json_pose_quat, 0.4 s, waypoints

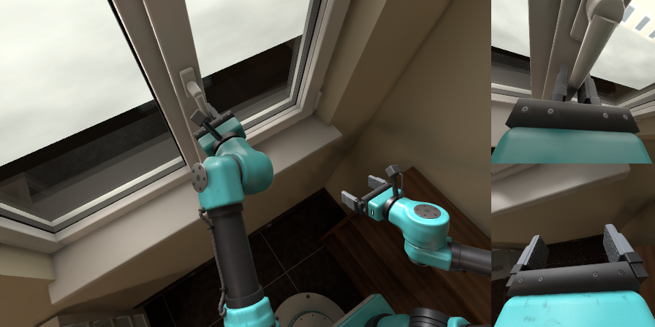R 476 -210 1258, 81 1 -59, -3 -100 -6, 94. L 781 100 1485, 99 -1 -12, 1 -98 19, 19. Camera 409 214 1957, 40 -24 -88, -52 -85 -1
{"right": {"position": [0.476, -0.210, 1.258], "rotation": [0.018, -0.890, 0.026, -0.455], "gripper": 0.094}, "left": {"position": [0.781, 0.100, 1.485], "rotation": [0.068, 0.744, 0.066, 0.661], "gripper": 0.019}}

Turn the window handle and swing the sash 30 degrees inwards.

{"right": {"position": [0.476, -0.211, 1.258], "rotation": [0.018, -0.890, 0.027, -0.455]}, "left": {"position": [0.781, 0.055, 1.507], "rotation": [0.283, 0.692, 0.250, 0.615], "gripper": 0.000}}
